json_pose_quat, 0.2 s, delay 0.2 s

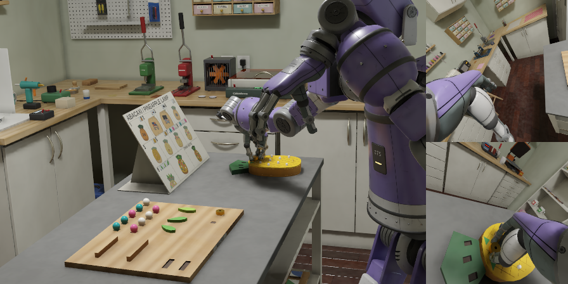R 14 -774 913, 0 -1 -100, -97 -25 0, 17, tips 14 30 124, 24 63 126, 6 61 125, -10 42 56. L 427 235 1281, 0 0 -100, -100 0 0, 96, tips 15 12 123, 21 -106 124, 4 -106 125, -13 -107 122. Base. Camera 954 1235 1569, -35 -90 -26, -93 37 -4
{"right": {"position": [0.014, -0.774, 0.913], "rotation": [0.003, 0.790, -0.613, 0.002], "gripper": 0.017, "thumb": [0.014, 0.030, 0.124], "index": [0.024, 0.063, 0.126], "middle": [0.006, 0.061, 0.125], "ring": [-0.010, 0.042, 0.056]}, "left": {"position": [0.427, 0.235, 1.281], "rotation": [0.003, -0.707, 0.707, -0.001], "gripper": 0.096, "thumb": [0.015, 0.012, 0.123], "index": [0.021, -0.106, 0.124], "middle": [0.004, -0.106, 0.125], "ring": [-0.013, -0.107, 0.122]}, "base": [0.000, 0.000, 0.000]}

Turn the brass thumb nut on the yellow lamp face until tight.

{"right": {"position": [0.014, -0.774, 0.914], "rotation": [0.001, 0.742, -0.670, -0.002], "gripper": 0.002, "thumb": [0.019, 0.042, 0.121], "index": [0.022, 0.055, 0.123], "middle": [0.006, 0.058, 0.124], "ring": [-0.010, 0.043, 0.055]}, "left": {"position": [0.427, 0.234, 1.281]}}
